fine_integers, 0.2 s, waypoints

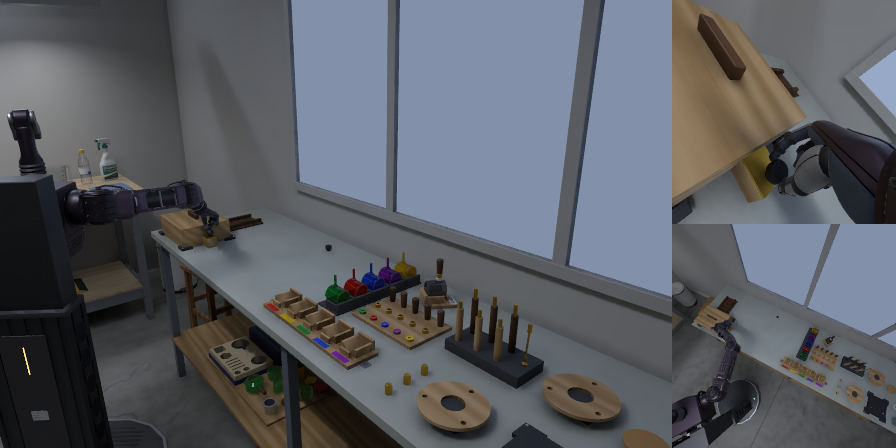R 652 -331 73, -1 0 -100, 82 -57 0, 3, tips -2 28 104, 26 49 104, 5 38 58, -8 34 53, -18 34 47. Base. Camera -1334 -833 732, 95 -2 -31, -3 -100 -2
65225,-33134,7329,-27780,-14597,62,286,-152,2772,10408,2610,4884,10429,537,3751,5830,-805,3433,5272,-1810,3374,4666,0,0,0

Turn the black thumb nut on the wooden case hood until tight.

65236,-33122,7334,-27777,-14602,61,0,1189,3671,10356,1913,3844,10074,536,3750,5793,-805,3434,5287,-1794,3375,4668,6,13,1
